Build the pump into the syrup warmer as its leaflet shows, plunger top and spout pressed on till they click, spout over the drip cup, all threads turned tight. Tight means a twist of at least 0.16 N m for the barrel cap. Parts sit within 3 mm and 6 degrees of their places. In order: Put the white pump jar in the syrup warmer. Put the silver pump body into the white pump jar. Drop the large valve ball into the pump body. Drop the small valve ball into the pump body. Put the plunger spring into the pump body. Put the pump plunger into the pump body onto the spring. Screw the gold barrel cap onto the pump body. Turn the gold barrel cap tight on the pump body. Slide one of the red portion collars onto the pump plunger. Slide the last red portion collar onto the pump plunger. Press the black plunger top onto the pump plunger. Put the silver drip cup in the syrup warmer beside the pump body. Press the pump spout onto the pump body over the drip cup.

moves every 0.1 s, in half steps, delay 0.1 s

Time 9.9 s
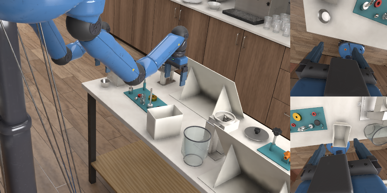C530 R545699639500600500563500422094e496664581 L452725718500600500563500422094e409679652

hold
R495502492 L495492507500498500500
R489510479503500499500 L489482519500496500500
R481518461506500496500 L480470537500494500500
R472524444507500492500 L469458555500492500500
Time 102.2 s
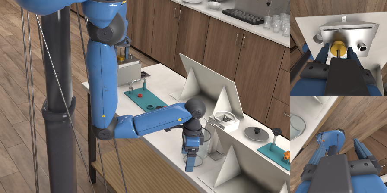C530 R551723520500600500502500400094e474686518 L475729765500600500588500547060e473664686

L500500500500398500500
L500500500500398500500
L500500500500404500500
L500498500500440500500
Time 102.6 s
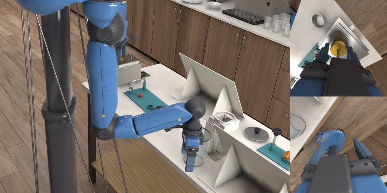C530 R551723520500600500502500400094e474686518 L475729765500600500529500596060e473664686

hold
L500500500
L498500499500500500481
hold
L500500500
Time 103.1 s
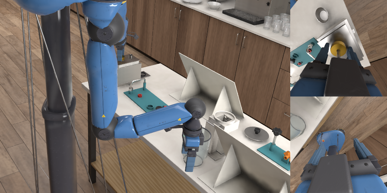C530 R551723520500600500502500400094e474686518 L475729765500600500512500599060e473664686

hold
hold
hold
L500498500500504500500
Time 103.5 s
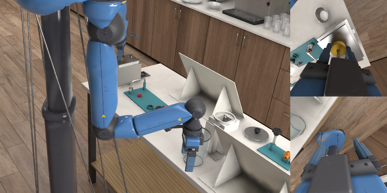C530 R551723520500600500502500400094e474686518 L475729765500600500512500599048e473664686

L500500500500518500491
L500500500500536500500
L500500500500564500500
L500500500500590500500
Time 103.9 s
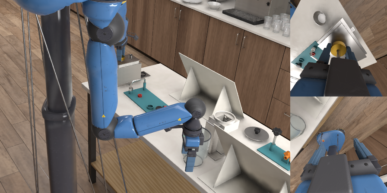C530 R551723520500600500502500400094e474686518 L475729765500600500533500594048e473664686

L500500500500600500500
L500500500500602500500
L500500500500604500500
L500500500500604500500
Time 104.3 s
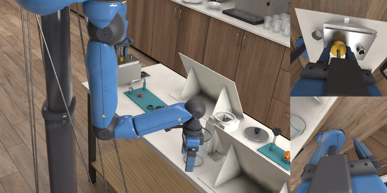C530 R551723520500600500502500400094e474686518 L475729765500600500589500545048e473664686

L500500500500602500500
L500500500500602500500
L500500500500604500500
L500500500498604499500
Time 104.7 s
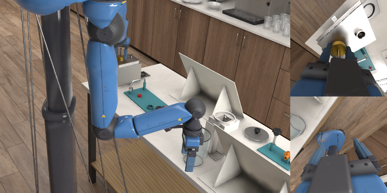C530 R551723520500600500502500400094e474686518 L475730765500600500595500468048e473664686

L500500500498602499500
L500500500500598500500
L500500500498582499500
L500500500498560499500
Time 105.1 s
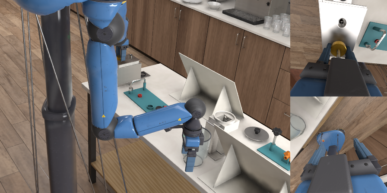C530 R551723520500600500502500400094e474686518 L475730765499600500546500411048e473664686

L500500500498540499500
L500500500498530499500
L501500498498526499500
L501500498498522499500
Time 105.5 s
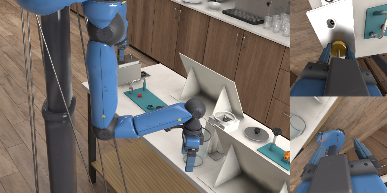C530 R551723520500600500502500400094e474686518 L475730765500600500518500402048e473664686

L501498498498516499500
L501498498498512499500
L501498498498510499500
L501498498498510499500
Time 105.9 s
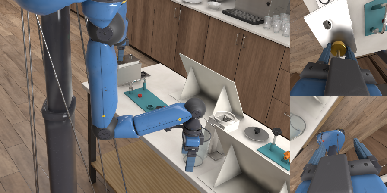C530 R551723520500600500502500400094e474686518 L475730765500600500507500400048e473664685

L501498498498510499500
L501498498498510499500
L500498500500498500500
hold
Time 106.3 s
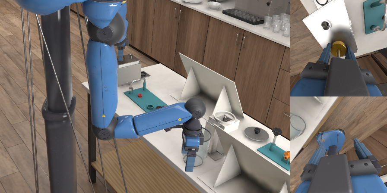C530 R551723520500600500502500400094e474686518 L475730765500600500502500400048e473664685

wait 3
L498498499
hold
L497498501
hold
hold
L498498499500498500513
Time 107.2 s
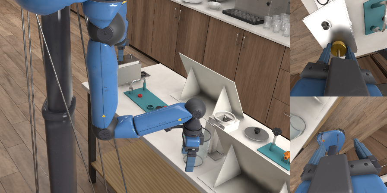C530 R551723520500600500502500400094e474686518 L475730765500600500504500400048e473664685

hold
hold
hold
hold
hold
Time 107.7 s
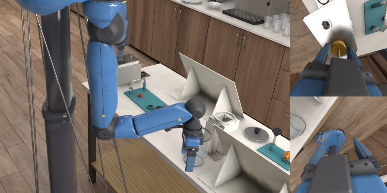C530 R551723520500600500502500400094e474686518 L474729765500600500505500400061e473664685

L500496500
L500482500
L500462500500500500479
L501436498
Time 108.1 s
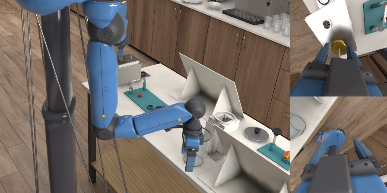C530 R551723520500600500502500400094e474686518 L474727765500600500505500400061e473664685

L501416496
L507416488500502500500
L515428478500504500500
L523462466498512499500
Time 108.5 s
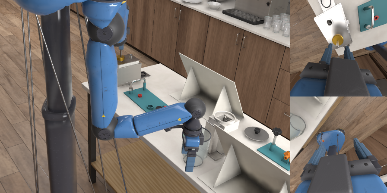C530 R551723520500600500502500400094e474686518 L476707763500600501503501400040e473665684

L532498454497522501500
L540528438497528501500
L546546428498530499500
L549556427498528499500
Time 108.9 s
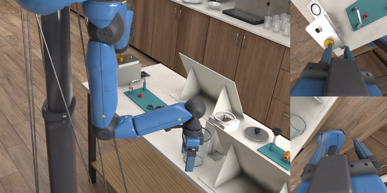C530 R551723520500600500502500400094e474686518 L485712750500600500483500401040e476673673

L549558427500528500500
L546560428500528500500
L545564431500526500500
L544568435499526497500
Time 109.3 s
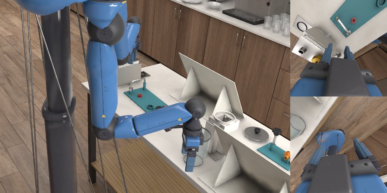C530 R551723520500600500502500400094e474686518 L494724736499600500465500406040e478679661

L544570435499526497500
L540570438500526500500
L536572443500526500500
L529578457501518498500
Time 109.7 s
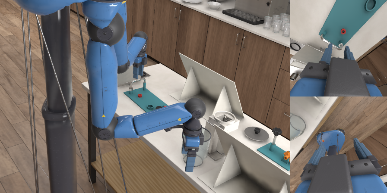C530 R551723520500600500502500400094e474686518 L503740722500600500447500415040e478683647

L519580471501508498500
L511566483
L505546493
L501522498500500500500
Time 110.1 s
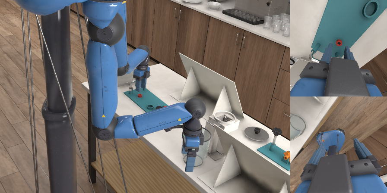C530 R551723520500600500502500400094e474686518 L507755716500600500442500419040e478685642

hold
hold
hold
L500500500
L500506500
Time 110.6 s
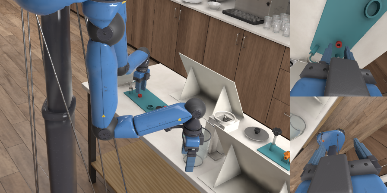C530 R551723520500600500502500400094e474686518 L507757716500600500442500419040e478684642

L498516499
L498524499
L498524499
L500522500500502500500
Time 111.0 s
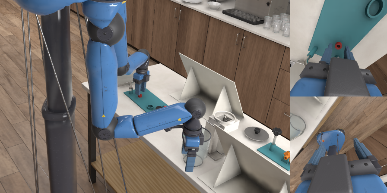C530 R551723520500600500502500400094e474686518 L507761716500600500442500419040e478684643

L500520500
L500516500
hold
hold
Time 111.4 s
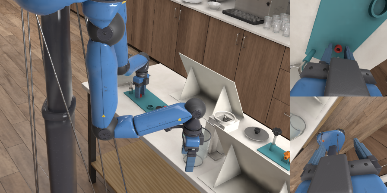C530 R551723520500600500502500400094e474686518 L507765716500600500441500419040e479684644

L500498500500500500460
hold
hold
hold
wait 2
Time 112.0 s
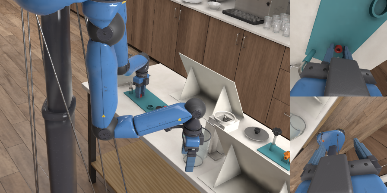C530 R551723520500600500502500400094e474686518 L507765716500600500441500419025e479684644

hold
hold
L500482500
L499460502
L497436501
